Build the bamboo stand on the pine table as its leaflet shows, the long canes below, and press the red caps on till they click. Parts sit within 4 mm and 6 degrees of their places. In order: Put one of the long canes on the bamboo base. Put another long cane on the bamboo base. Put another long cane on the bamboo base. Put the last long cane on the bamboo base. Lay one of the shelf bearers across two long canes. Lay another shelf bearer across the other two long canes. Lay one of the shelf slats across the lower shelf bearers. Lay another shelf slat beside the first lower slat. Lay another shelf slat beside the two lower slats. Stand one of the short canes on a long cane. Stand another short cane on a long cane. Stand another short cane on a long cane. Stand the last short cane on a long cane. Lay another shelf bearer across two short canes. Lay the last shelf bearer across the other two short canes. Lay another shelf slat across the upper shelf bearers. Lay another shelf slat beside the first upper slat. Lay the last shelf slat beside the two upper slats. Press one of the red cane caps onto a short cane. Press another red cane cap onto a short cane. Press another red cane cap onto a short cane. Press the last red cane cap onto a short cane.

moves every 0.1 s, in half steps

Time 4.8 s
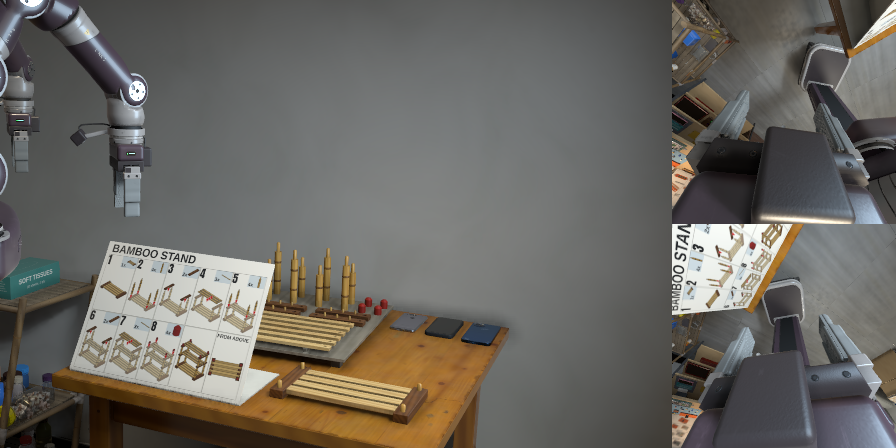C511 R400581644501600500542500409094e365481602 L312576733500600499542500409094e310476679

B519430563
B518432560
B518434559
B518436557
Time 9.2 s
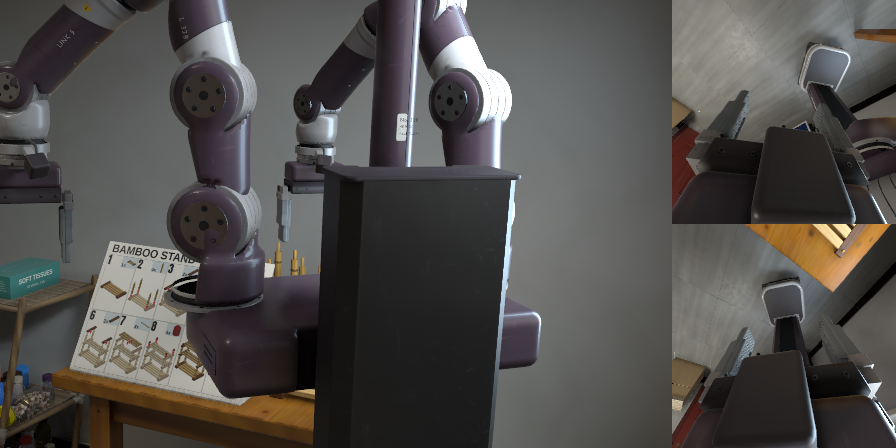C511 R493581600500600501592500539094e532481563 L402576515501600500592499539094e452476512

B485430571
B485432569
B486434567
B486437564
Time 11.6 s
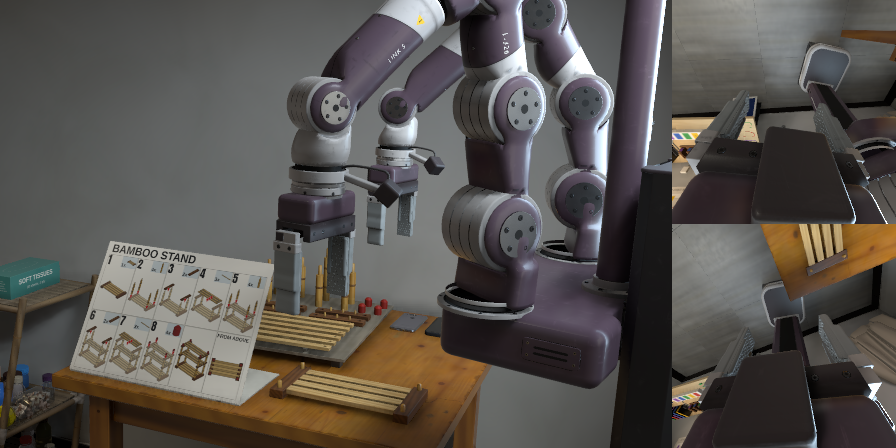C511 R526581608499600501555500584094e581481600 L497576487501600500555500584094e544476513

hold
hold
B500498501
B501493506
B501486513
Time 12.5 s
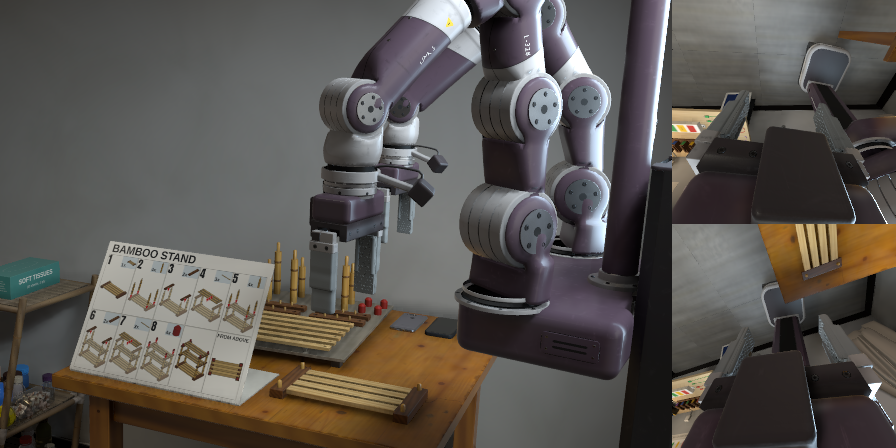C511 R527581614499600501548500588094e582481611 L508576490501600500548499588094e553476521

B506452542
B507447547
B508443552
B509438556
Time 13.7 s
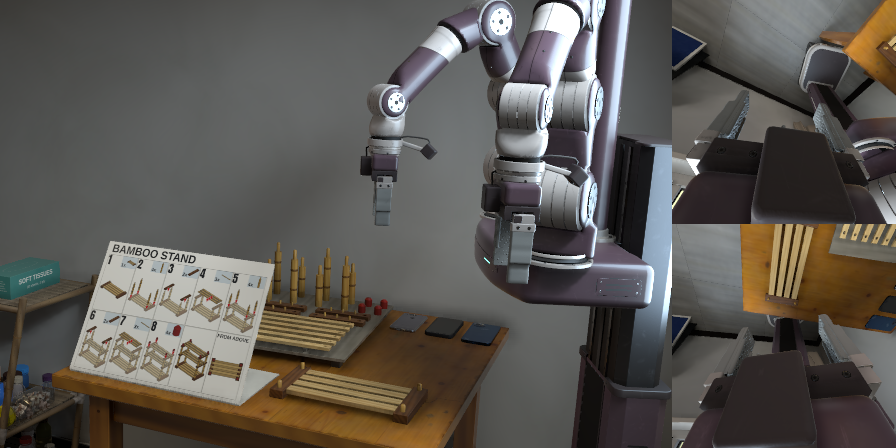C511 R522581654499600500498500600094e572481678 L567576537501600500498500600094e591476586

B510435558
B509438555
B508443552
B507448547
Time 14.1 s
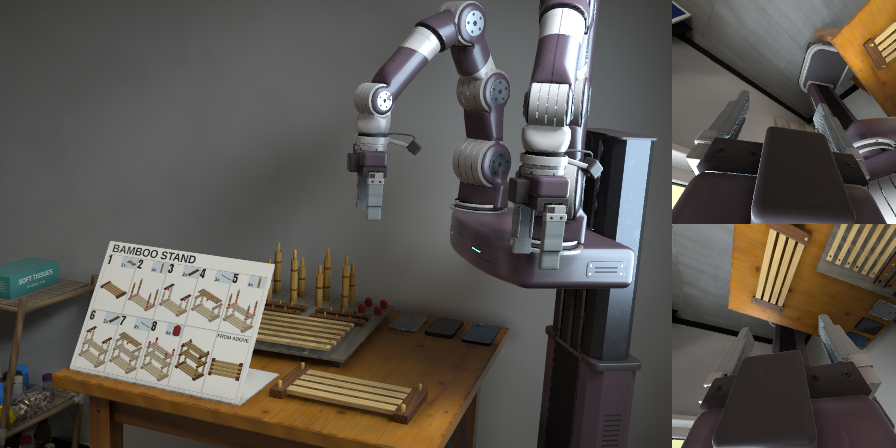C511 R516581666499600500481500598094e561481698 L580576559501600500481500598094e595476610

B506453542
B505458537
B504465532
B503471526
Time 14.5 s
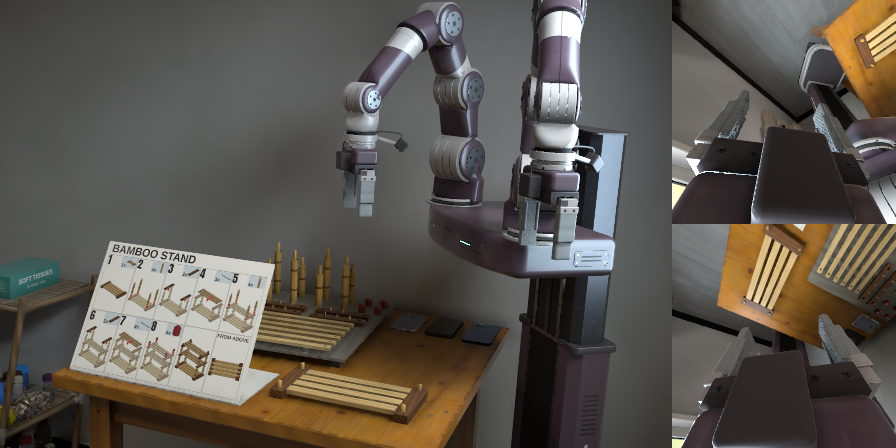C511 R511581674499600500470500595094e551481711 L586576574501600500470500595094e596476627

B502478519
B502486513
B501494506
hold
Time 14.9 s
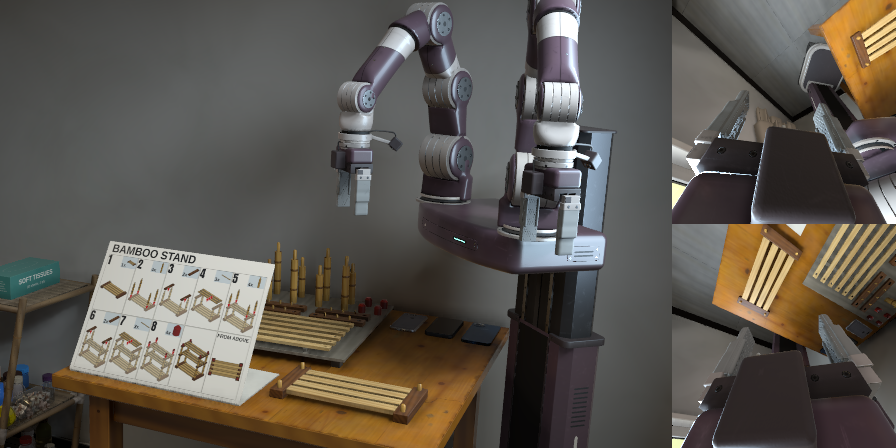C511 R508581676499600500466500594094e548481715 L588575580501600500466500594094e596476633

hold
hold
hold
hold
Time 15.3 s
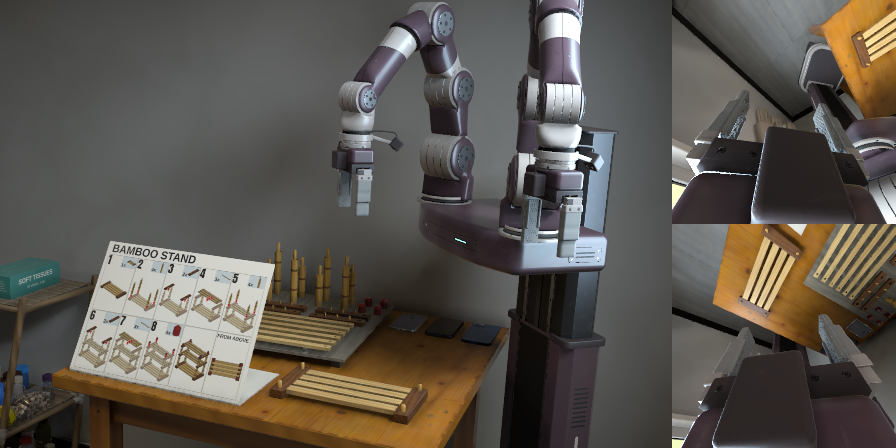C511 R509581675499600500466500594094e548481715 L588576579501600501466499594094e596476633

R491508531500508500460 L494514515
R483516558501514503460 L488534526
R475522578500520504460 L482550536
R470526591500524504486 L477558545
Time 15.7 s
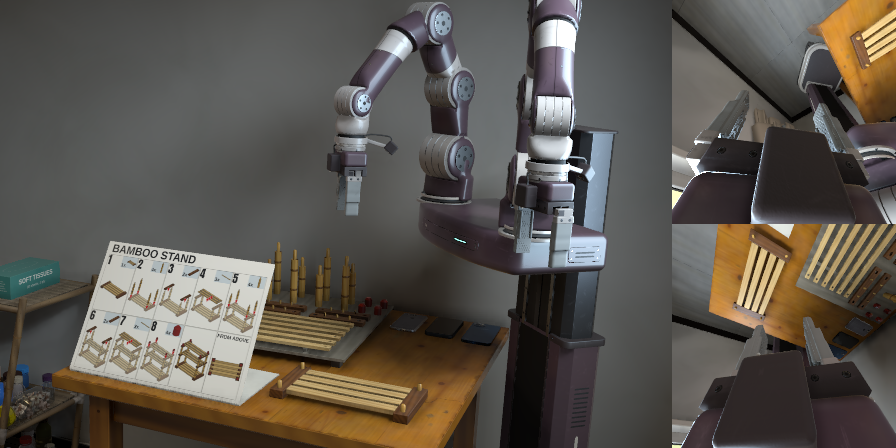C511 R505584686498600500475499597042e547481718 L586583584501600501466500594094e595477632

R469528599502526505500e494498515 L476562547e491514490
R468528601502528505500 L477560545497500501500
R468530601503528503500 L481550538
R468530601505528504500 L488534527
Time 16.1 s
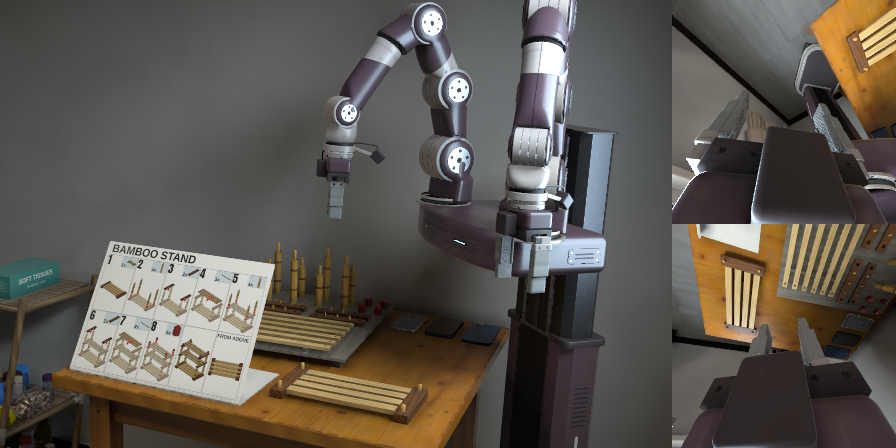C511 R498590707496600501495499600040e544481724 L581596593501600500466501594094e592480628

R468530601504526506500 L494518515
R469528599504526506500
R468528601504528506500
R468528601505528504500
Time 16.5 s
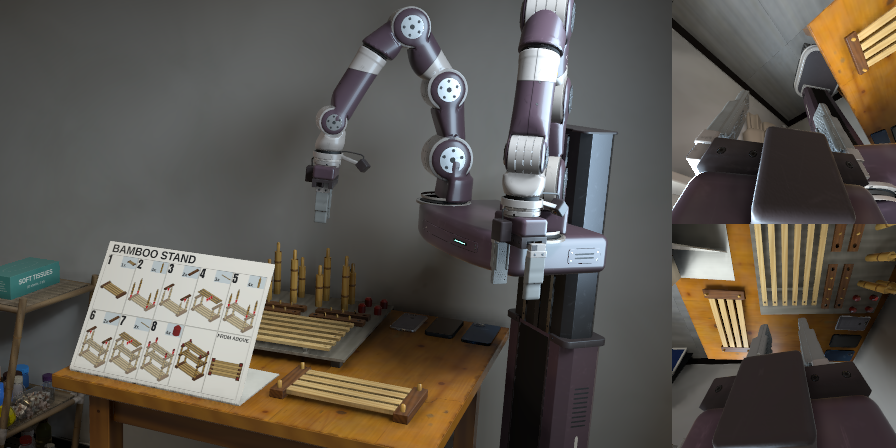C511 R492597728493600503516498599040e536484730 L580598594500600500466500594094e591480627

R468528601505526504500
R469530599504526506500
R469530599504528506500
R468528601504528506500
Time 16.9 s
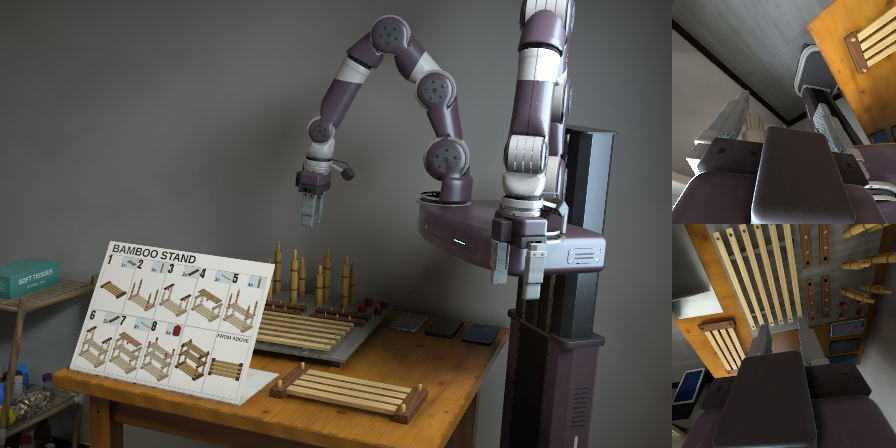C511 R485604750492600506535497594040e527489739 L580598595500600500466500594094e591480627

R468528601504526506500
R469528599505526504500
R468528601505528504500
R468528601504528506500
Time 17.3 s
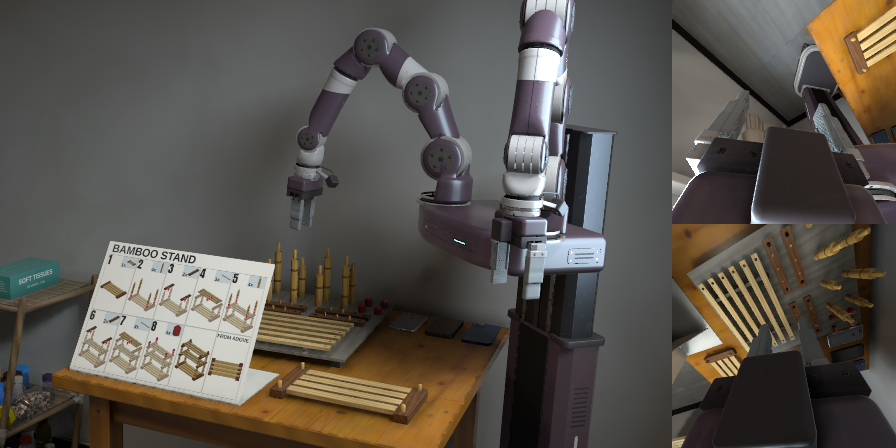C511 R479609769491599509551497586040e520496751 L580598595500600500466500594094e591480627

R469528599504526506500
R471528600505526504500
R471528600505528504500
R468528601504528506500
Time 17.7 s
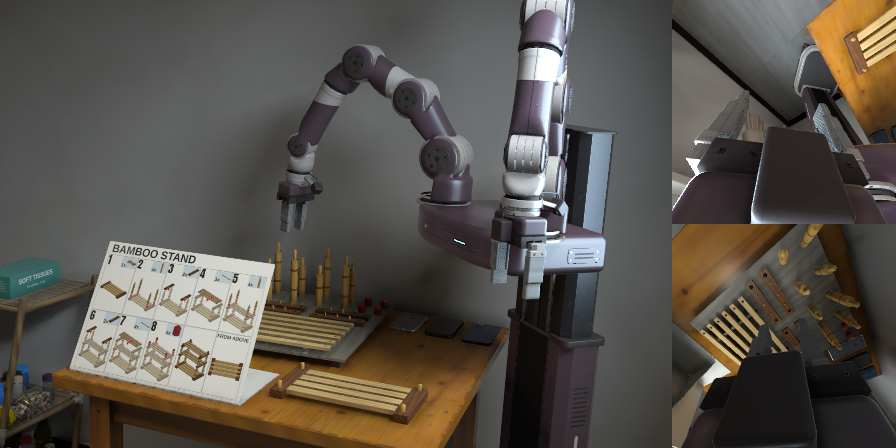C511 R473616790491599512567497574040e514506763 L580598595500600500466500594094e591480627

R466528601504526506500
R469528599504526506500
R470528598504528506500
R472526596502526505500
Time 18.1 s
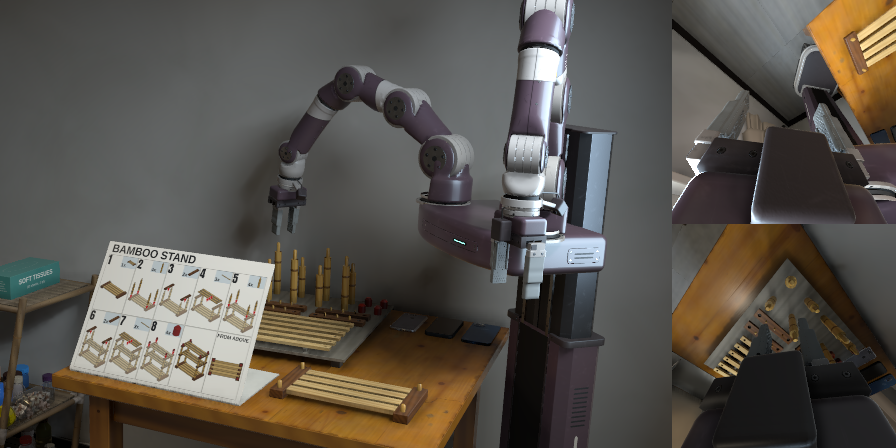C511 R465623814490598516582499557040e510519774 L580598595500600500466500594094e591480627

R476522581503522503500
R481516561503516503500
R490508533503510503500
R498500510
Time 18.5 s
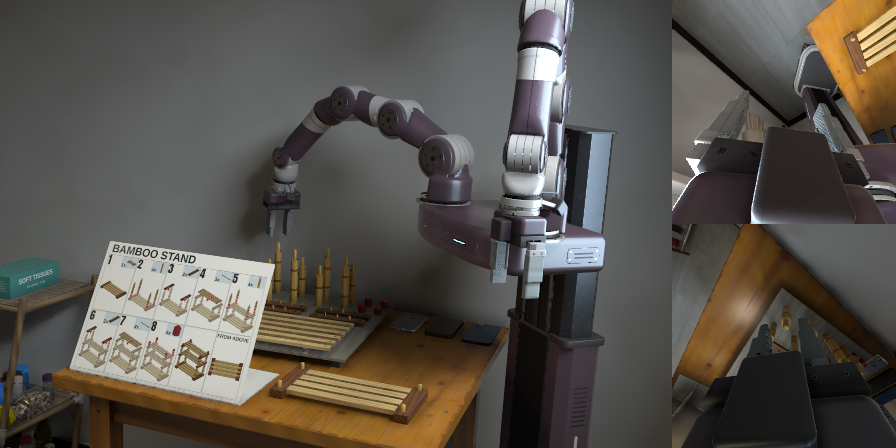C511 R461628828491598517589500546040e508530781 L580598595500600500466501594094e591480627

hold
hold
hold
R500498500
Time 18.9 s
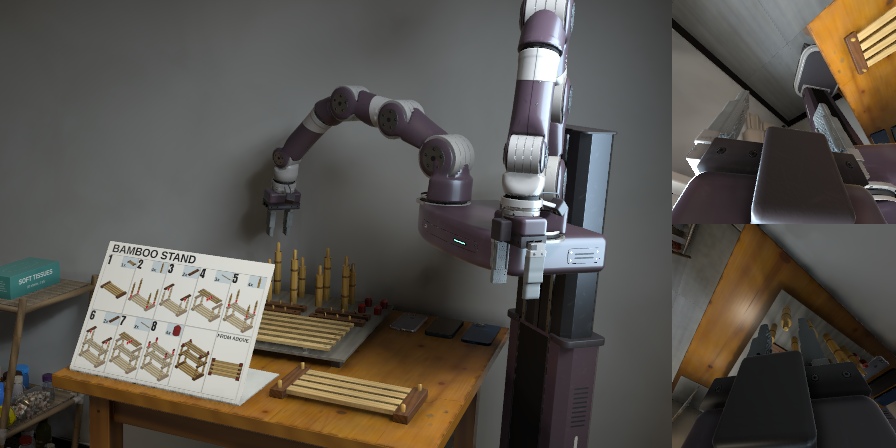C511 R461627828491598518589500546040e508530781 L580598595500600500466500594094e591480627

hold
L503500497
hold
hold
hold
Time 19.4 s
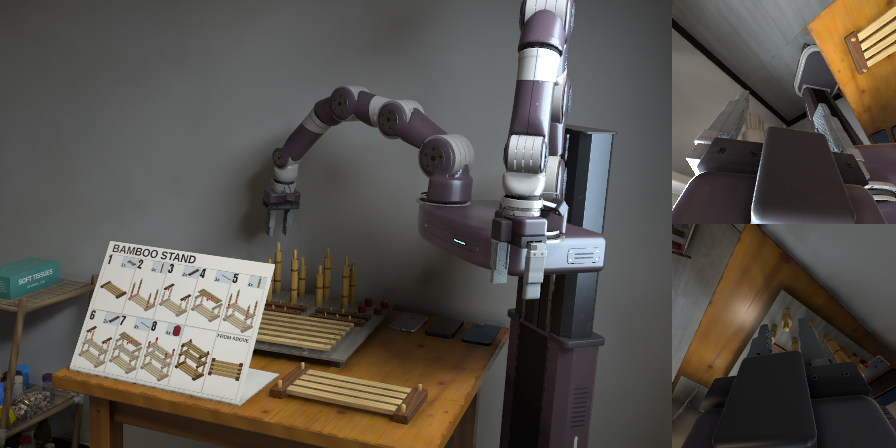C511 R461627828491598518589500546040e508530781 L580598595500600500466500594094e591480627

R503504499502500501500
R503510499504498501500
R503514499
R503518499502500501500
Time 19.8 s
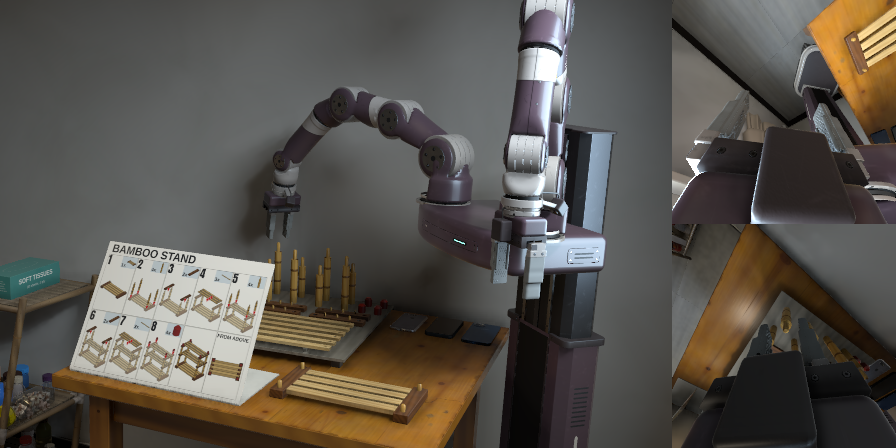C511 R461630828490598519589500547040e508531781 L580598595500600500466501594094e591480627

R503532499
R503546499
R503552499
R501552498
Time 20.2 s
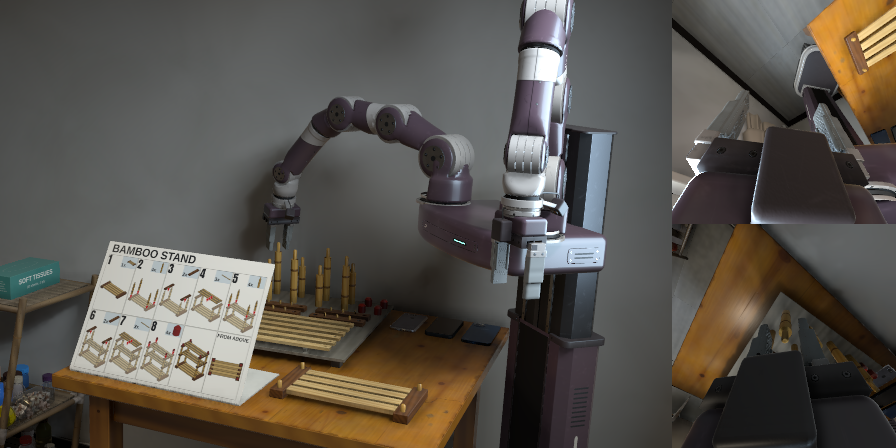C511 R461639828490598520589500546040e506538782 L580598595500600500466500594094e591480627

R501552498
R503548499
R503532499
R503514499
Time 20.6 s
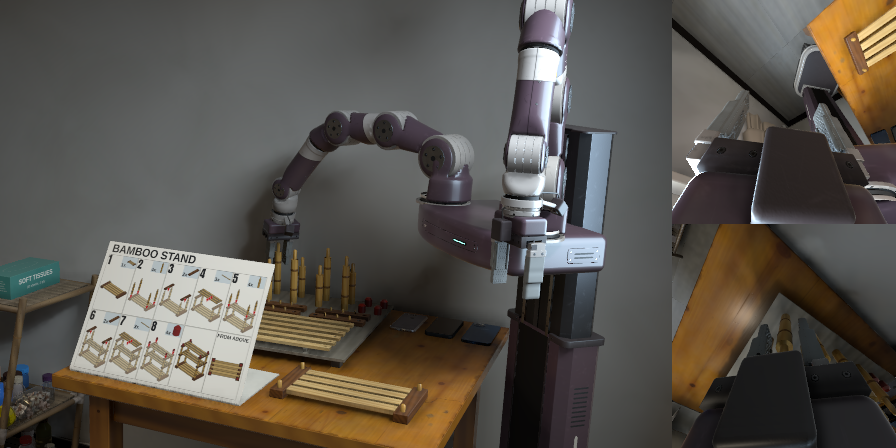C511 R461649828490598519589500546040e505546783 L580598595500600500466501594094e591480627

R501502498
hold
hold
R503498499500500500460
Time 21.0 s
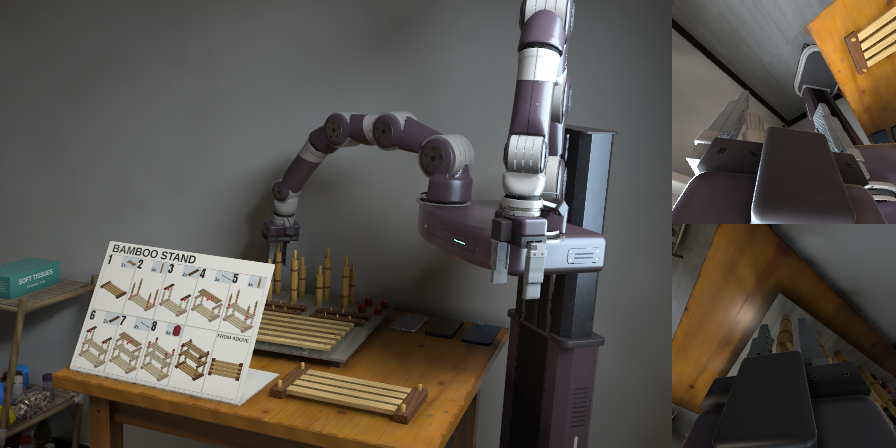C511 R461650828490598520589500546040e505547783 L580598595500600500466501594094e591480627

hold
hold
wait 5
R503494499
R503494497
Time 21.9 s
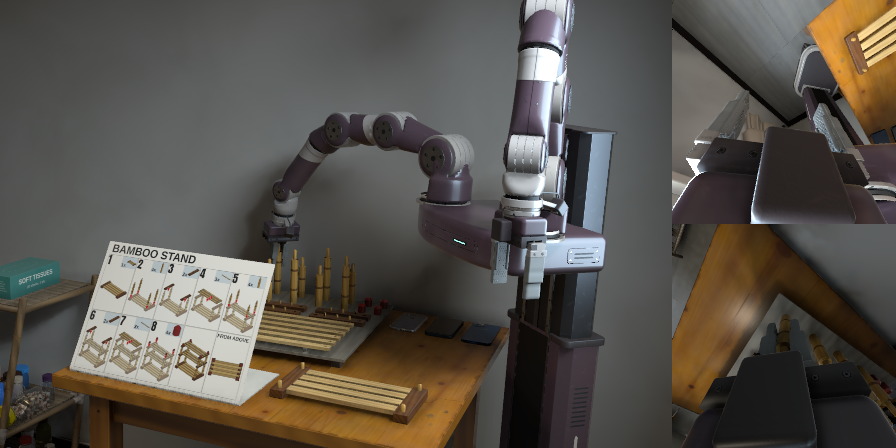C511 R461650828490598520589500546019e505546783 L580598595500600500466501594094e591480627

hold
hold
R503472499
R503444497
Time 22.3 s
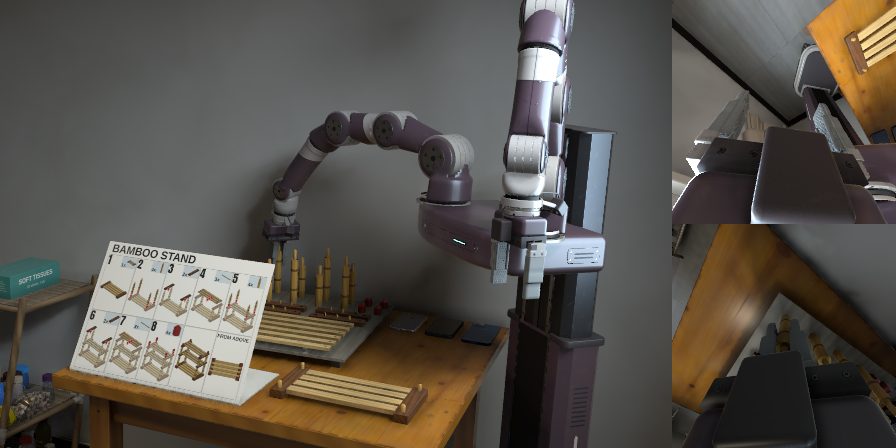C511 R461648828490597520589500546019e505544783 L580598595500600500466501594094e591480627

R503422497
R502412494
R505414481498494499500
R508428460498488499500
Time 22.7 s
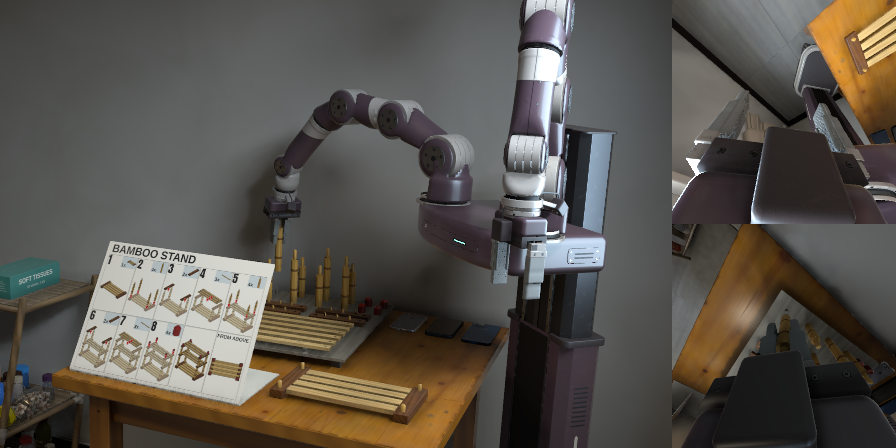C511 R462631826489597520588500548019e508530780 L580598595500600500466501594094e591480627

R513450430500480500500
R516472406501472498500
R519490392499468497500
R520500390498468499500
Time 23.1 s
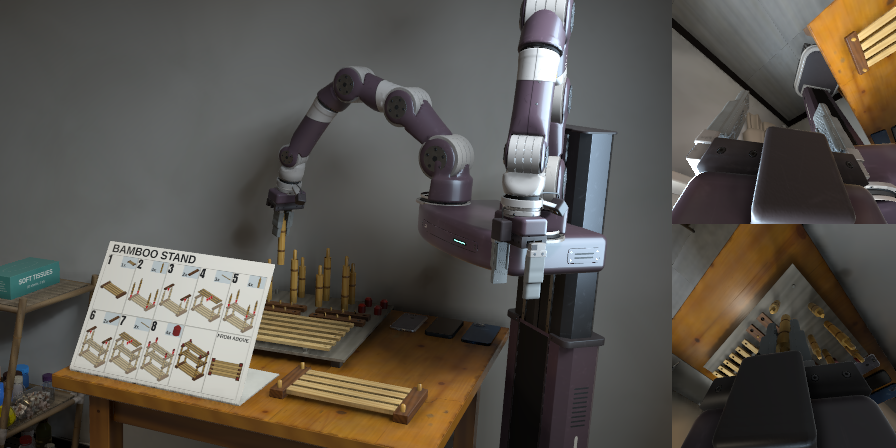C511 R464624808486597518577499563019e510516770 L580598595500600499466501594094e591480627

R521506393498468499500
R521506393498468499500
R522506391498466499500
R519506392498466499500
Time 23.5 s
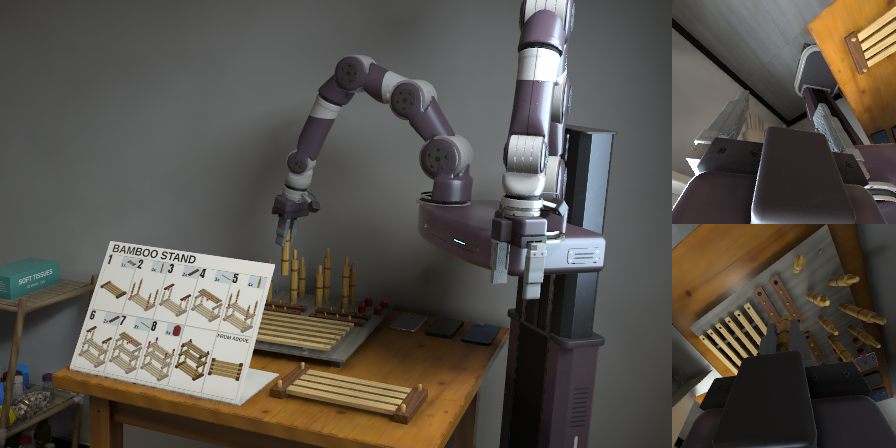C511 R468626785482597514560499580019e510510760 L580598595501600499466501594094e591480627

R519508392499468497500
R522508391499468497500
R522508391498468499500
R521508388498466499500
